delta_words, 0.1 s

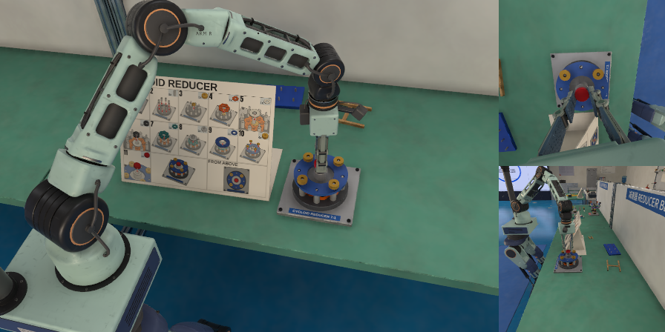R 103 896 833, 0 100 0, -3 0 -100, 30. Base. Camera 1024, -6 74 67, 100 8 0

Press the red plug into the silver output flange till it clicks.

R near 1 close 8 B500500500
